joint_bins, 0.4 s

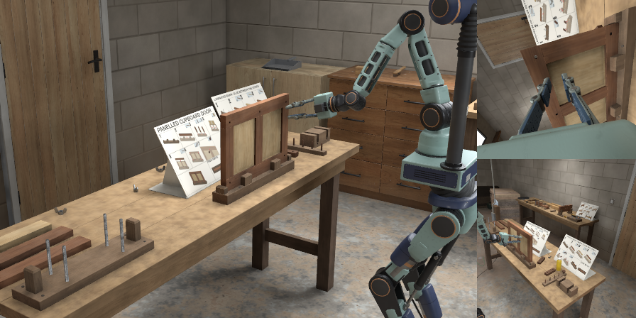R joints 15 20 46 138 36 -57 61, 580 151 289, 96 3 -28, -28 0 -96, 28. Torso joints 349. Base. Camera -663 2290 905, 55 -77 -32, -82 -58 0

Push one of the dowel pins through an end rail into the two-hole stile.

182 100 117 119 92 240 142 52 128 128 128 128
